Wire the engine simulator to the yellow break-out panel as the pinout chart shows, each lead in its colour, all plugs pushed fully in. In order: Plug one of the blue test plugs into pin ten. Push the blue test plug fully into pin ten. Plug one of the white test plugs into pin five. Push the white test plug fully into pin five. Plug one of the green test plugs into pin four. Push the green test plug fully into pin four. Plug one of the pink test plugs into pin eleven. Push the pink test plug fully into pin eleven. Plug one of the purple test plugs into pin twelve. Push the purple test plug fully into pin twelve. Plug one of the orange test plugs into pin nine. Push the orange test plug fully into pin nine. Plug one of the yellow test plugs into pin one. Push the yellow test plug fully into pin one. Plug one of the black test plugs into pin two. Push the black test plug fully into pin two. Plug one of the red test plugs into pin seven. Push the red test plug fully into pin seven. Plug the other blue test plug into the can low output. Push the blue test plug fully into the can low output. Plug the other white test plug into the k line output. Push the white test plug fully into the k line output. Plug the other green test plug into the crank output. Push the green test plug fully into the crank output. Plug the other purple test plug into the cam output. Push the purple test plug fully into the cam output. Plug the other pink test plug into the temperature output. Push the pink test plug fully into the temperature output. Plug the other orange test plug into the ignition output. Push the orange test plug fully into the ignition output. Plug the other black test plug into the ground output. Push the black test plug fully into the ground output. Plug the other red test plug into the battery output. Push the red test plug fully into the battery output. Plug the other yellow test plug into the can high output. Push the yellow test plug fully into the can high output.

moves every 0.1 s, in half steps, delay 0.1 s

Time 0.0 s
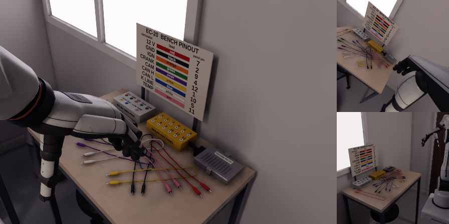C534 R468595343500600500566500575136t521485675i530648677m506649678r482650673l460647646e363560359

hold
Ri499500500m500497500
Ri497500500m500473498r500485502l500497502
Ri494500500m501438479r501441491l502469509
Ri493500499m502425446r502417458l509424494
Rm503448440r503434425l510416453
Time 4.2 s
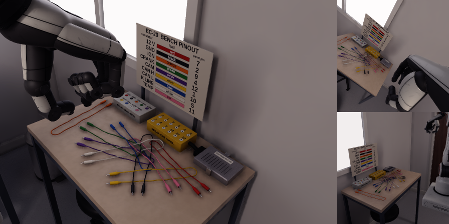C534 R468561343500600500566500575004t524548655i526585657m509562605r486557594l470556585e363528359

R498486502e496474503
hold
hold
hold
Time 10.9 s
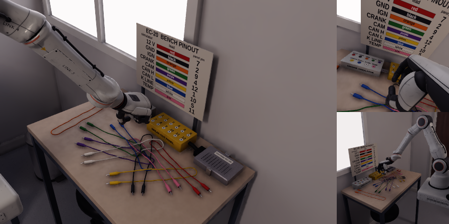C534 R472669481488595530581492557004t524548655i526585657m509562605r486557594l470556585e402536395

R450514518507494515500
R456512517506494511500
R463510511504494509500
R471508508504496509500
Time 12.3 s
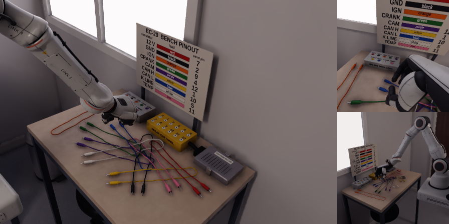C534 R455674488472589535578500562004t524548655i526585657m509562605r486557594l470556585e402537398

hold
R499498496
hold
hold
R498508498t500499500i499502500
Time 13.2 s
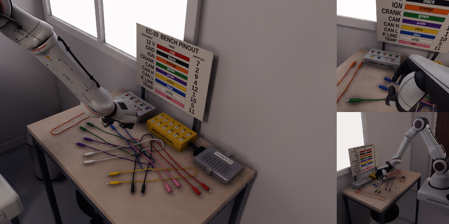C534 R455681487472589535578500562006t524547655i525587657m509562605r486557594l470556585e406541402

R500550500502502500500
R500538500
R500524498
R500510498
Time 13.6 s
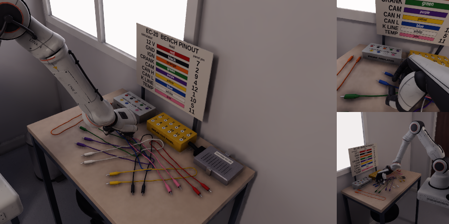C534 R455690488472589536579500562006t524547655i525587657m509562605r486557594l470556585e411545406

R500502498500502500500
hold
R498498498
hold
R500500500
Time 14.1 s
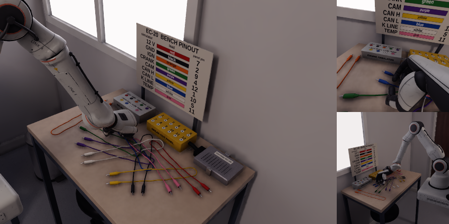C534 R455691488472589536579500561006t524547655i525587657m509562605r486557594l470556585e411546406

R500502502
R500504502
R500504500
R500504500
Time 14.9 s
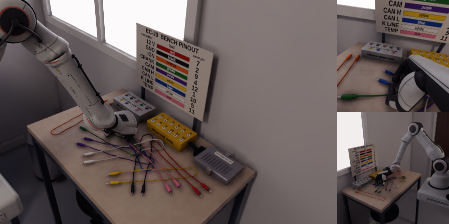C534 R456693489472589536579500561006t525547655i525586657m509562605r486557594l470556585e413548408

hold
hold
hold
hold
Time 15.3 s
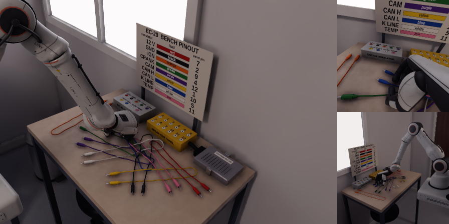C534 R456693489472589536579500561006t525547655i525587657m509562605r486557594l470556585e413548408

hold
R496498501
R491496506500500498500
R488496512t499499500
R487498515
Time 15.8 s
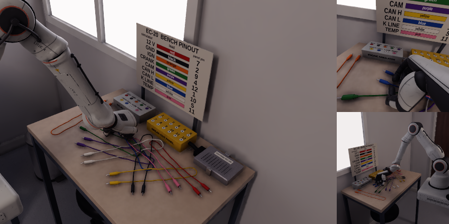C534 R454692490473589536579500561006t524547655i525587657m509562605r486557594l470556585e412548408

R487498515
R487498515t501500500
R488500512
R490500510
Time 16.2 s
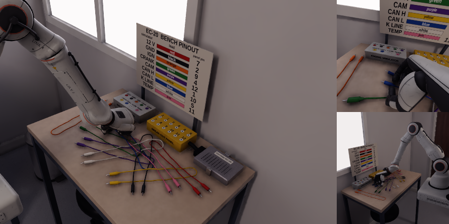C534 R452692494473589536579499561006t524546655i525587657m509562605r486557594l470556585e410548410

R493504505
R498506500
R500506498
hold
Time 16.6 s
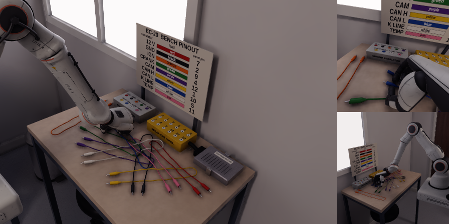C534 R451693495473589536579499561006t525546655i525586657m509562605r486557594l470556585e410548411

Rt499503500i500497500
Rt499505500i500495500
hold
Rt500503500i501495500
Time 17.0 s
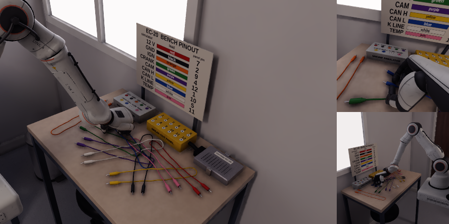C534 R451693495473589536579499561000t525550654i525583657m509561605r486557594l470556585e410548411

Rt500503500i501495500
Ri501495500
Rt500502499i501496498l500500499
Ri500498498m500500498r500500498l500500498
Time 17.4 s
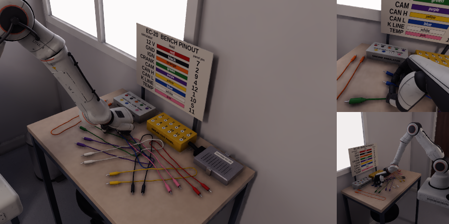C534 R451693495473589536579499561000t525552655i526579657m509561605r486557594l470556585e410548411

Rt500504498i500496498m500500497r500500497l501500497
Rm500500497
Rm500500498r500500498
hold
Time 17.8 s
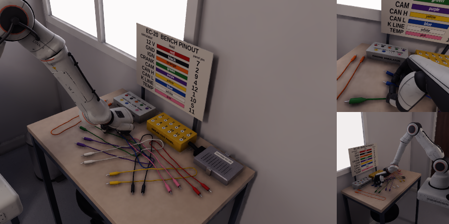C534 R451693495473589536579499561000t525552654i526579656m509562602r486557590l470556582e410548411

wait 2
R498494498
R500486498500498498500
R505470495502494491500
R511456494505488485500
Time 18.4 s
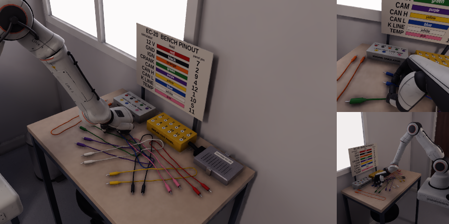C534 R451691495474590536578498562000t525552654i526579657m509562602r486557590l470556582e409547410

R517444491506482478500
R522442488509476472500
R528444486512470465500
R531450484511466463500
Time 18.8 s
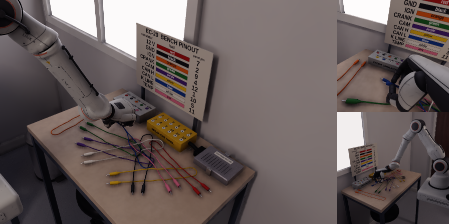C534 R455681493484591537569483571000t525552654i526579657m509562602r486557590l470556582e407543405

R533456483513466461500
R533464483513466461500
R535468481512464459500
R535468481514464459500
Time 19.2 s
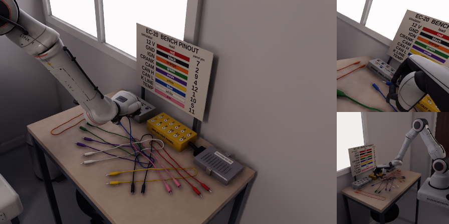C534 R463671491501590543541460582000t525552654i526578657m509562602r486557590l470556582e409541399

R535470481515466460500t500504499m500500499r500501499l500500499
R535470483513466461500t501505498i501496498
R535472483512464459500t500506498i501495498m500500498r500501498
R537472483512464459500i501494497l500501499
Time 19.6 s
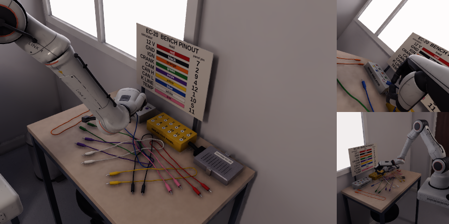C534 R473663487517581555498444583000t525552654i526578656m509562601r486558589l470556581e418545395

R539476480513466461500t500507497
R539480480515464460500t501508497i501493497m500500499
R539490480514464459500t501509496r499500499l501500499
R543496481512466459500i502492496m500500499
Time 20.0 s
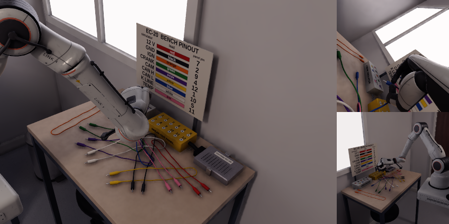C534 R482658484524568569458443571000t525553655i526578657m509562599r486558588l469557580e427551392

R543498481513466461500
R545500481512466459500t501510495i502491495m500500499r500500499l500500499
R545502479512466459500
R545502481512466459500t501511494i501489494m500500499r500501499
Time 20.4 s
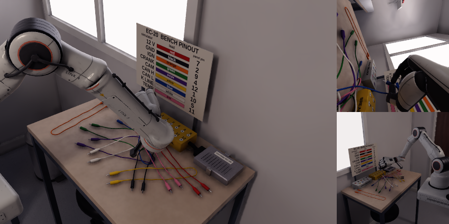C534 R492657481524553581426456551000t525553655i527578657m509562598r486558587l469557579e437563390

R546502483512466459500
R546502487510466459500t501513494i502488493m500501498r500501499l501500499
R546506495511468461500
R544512504510472466500i503487492r500500499l501501499
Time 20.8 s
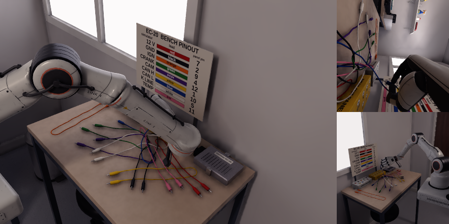C534 R502657478515538591405478525000t525553655i526578657m509562596r486559586l469557578e446577390

R535518514509478472500t502514493i503486492r500500499
R528520517506486478500
R515516515504494487500t501515492i502485491m500500499r500500499l500500499
R506510511503498493500
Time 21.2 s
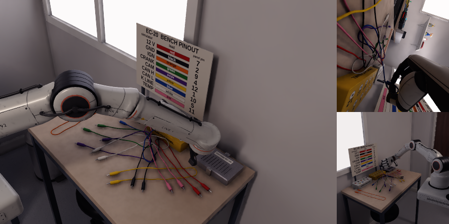C534 R509661481507531595400496508000t525553655i527578657m509563596r486559585l470558577e450592393

R501502506t502517492i503484491m500500499r500501499
hold
Rt502518491i503483490m500500499r500501499l501500499
Rt502518490i503481489
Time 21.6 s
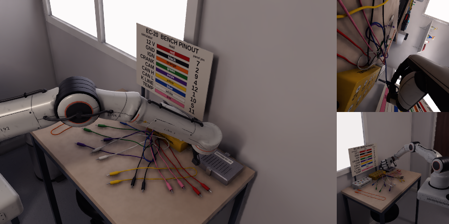C534 R510662483507530595400497508000t525554655i527578657m510563595r486560584l469557576e450593393

hold
Rt503519489i500480487m500500499r499500499l500501499
hold
Rt504521489i504479487m500500498r500500499
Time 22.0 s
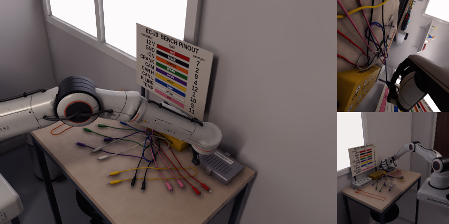C534 R510662482507530595400497508000t523554655i527578658m510563594r486560583l469558575e450592393

hold
R502504498t504522488i505478486r500501499
R509514496502498498500t504523487i505477485l500500499
R513526493504498497500
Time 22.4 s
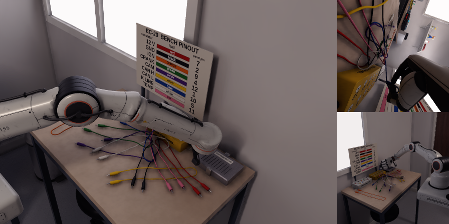C534 R510662482507530595400497508000t523554655i526578658m510563592r486560582l469558575e451593393

R511536494504500499500t504524486i505476484m500501499r500500499
R506532497
R500522498t504521488i504479487m500501498r500501498l501501499
R498512498t503517491i503482490m500501497r499501497l500501498
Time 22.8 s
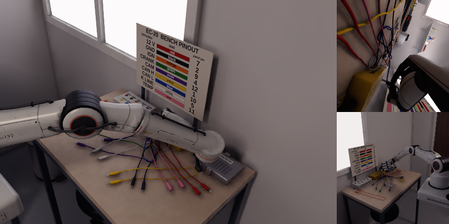C534 R513670481506528596400498507000t523554655i527578658m510564591r486560581l469558574e453603392

R498508498t503513493i502486492l500501498
R498506500
R498506500t503514493
R498506500
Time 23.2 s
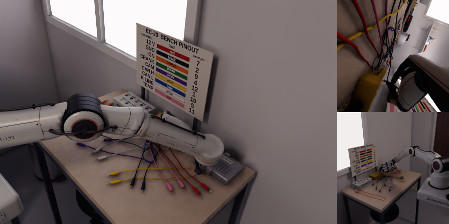C534 R513672481506528596400498507000t523553655i526577658m510565588r485561579l468560572e453604392

R498506502t503515492i503485491
R496506503t503518490i504482489
R494506501t503521489i504480488m500499501
R496506499t504523487i505478486
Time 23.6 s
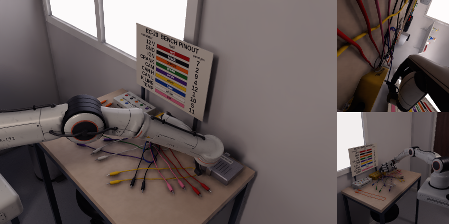C534 R513673481507528596400498507000t523553655i526577658m510565588r485561579l468560572e453605393

R499506496t505525486i506476484
Rt505528484i506473482
R500504500
hold
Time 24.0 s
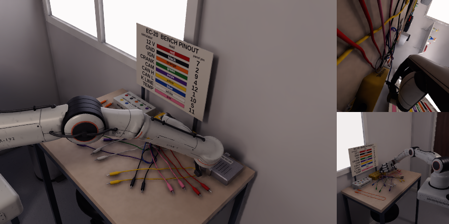C534 R513674481507528596400498507000t523554656i526578658m510564589r485561579l468560572e453607392

R498502502i506473481
R496502503
hold
hold
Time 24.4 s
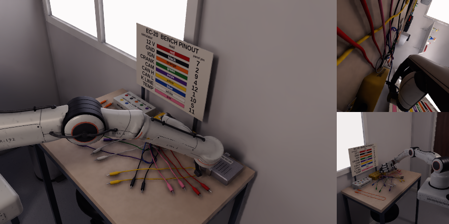C534 R513674481507528596400498508000t523554656i526578658m510564589r485561579l468560572e453606392

hold
hold
hold
hold
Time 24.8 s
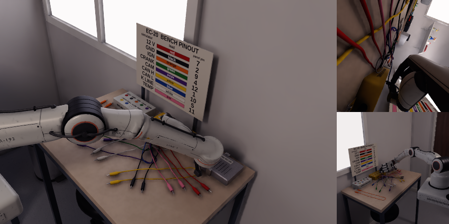C534 R513674481507528596400498508000t523554656i526578658m510564589r485561579l468560572e453606392

hold
hold
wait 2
R498500500t505524486i505476484m499500501r500500502l501499502
R500498498t503512492i502488491m499499507r501496504
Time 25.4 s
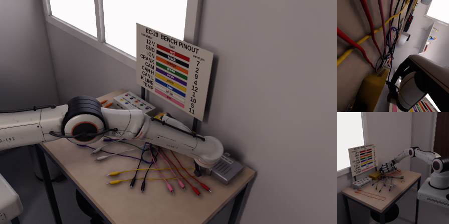C534 R513674481507528596400498508000t523554656i526578658m510564589r485561579l468560572e453606392

R500498498500500498500t502499498i500502497m500499508r501495509l502496508
R498496500498500498500t501495499i499506499m500499512r500498508l501498506
R497488505486500501500t501495500i499506500r500500506l500499505
R497480507476500501500t501495501m500500507r500500503l500500502
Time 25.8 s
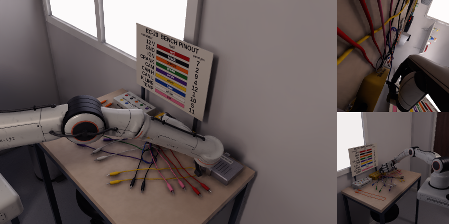C534 R513674481507530595400498508000t524551654i526582656m509562601r486557588l469556579e452604393

R498476509469500500500i500501500r500500503l500500502
R499480506469498500500i500499500r500500503l501500502
R501486504482498499500r500500503l501500502
R498496500494500499500l501500502
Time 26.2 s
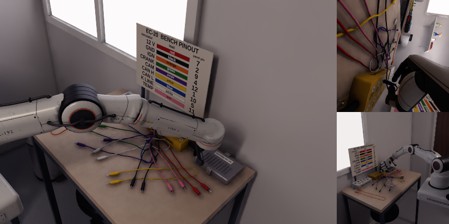C534 R513671483506549587400500507004t525548655i525585657m509562605r486557592l469556582e451599396

Rt499500500l500500502
Rt499502500i500497500l500499502
Rt499505500i501495500
Ri501494500
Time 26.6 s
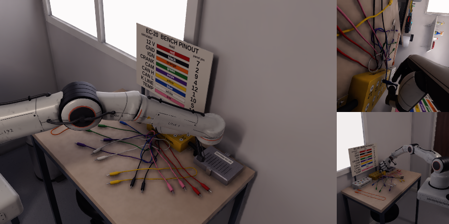C534 R513671482506550586400500507003t525549655i525584657m509562605r486557594l470556584e451598396

Rt500504500i501494499
Rt500503500i500500499
Rt500503500
Rt500503498i500495498m499500499l501500499
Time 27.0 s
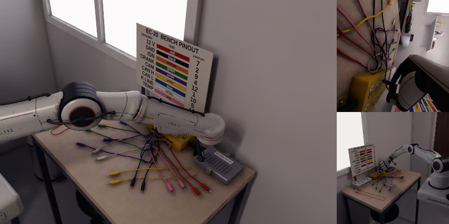C534 R513671482506550586400500507000t525553655i526579657m509562605r486557594l470555585e451598396

Rt502512493i503484493m500500496r500501497l501501497
Rt503520487i505477486m500499495r500500496l501501496
Rt503524486i505475484m500500495r500500496l501501496
Rm500500495r500500496l501501496
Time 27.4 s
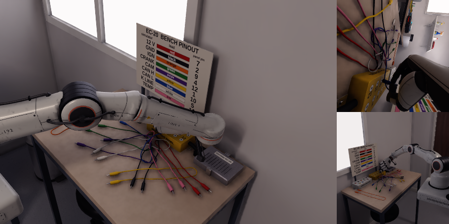C534 R513671483506550586400500507000t525555654i527577656m509561601r486557590l470556581e451598396

R498498498m500500496r500500496l501501497
Rt503525485i505476484m500500496r500501496l500501497
Rt503523486i505477485m500500496r499501496l500500497
Rt503519489i504481488m500500496r499501496l500500497
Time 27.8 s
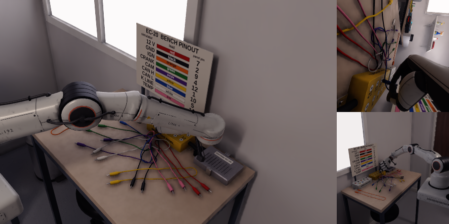C534 R513671483506550587400500507000t525555654i526576656m509562595r486557585l470557577e451598396

Rt502518490i503482489m500500496r500501496l500501497
R498502498498500500500t503520489i504480488m500501496r500501497l500501497
R495510497t503523487i504477485r500502498l500501498
R495520495498498500500t503525485i504475483m500502498r499502498l500501499
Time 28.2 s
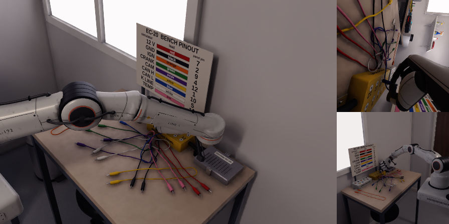C534 R513671483506550586400500507000t525555654i527576657m509562590r486558581l469558573e451598396

R495530495r499502499l500501499
R495538497r499502499
R495540495
R495546495
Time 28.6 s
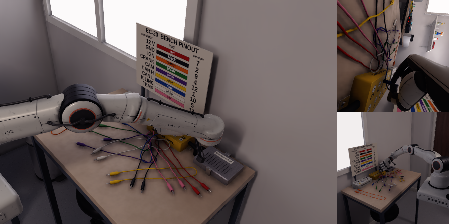C534 R513673483506550586400501507000t522556654i526577656m509564588r485561579l469560572e451600396

R495550495
hold
hold
hold
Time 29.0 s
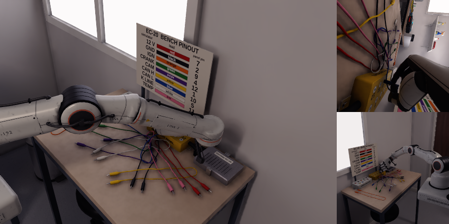C534 R513673483507550586400501507000t521556653i526577656m509564588r485561579l469560572e451601396

R493546495
R495532497
R495516497
R498502498
R498492498i505475484m500500501
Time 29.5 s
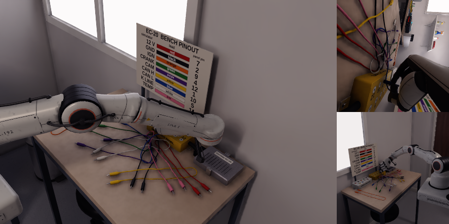C534 R513673483506551586400500507000t522556654i526577657m509564588r485561579l469560572e451600396

R500490498t505517491i504482489m500500503r500499502l501499502
R500490498t502504497i500497496m500497510r500499506l502497508
Rt501494500i499508500m500496511r501495510l501498508
Rt501493500i499509500m499499511r500497510l501498509
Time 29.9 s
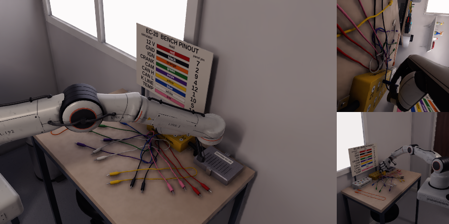C534 R513672483505551586400500507000t524555654i526577656m509561596r486559584l470557577e451600396

Rt500492501i499509501
Rt500494501i500503500m500500503r500500503
Rt499495501m500501502r500500502
R498498498i500499500l500500501
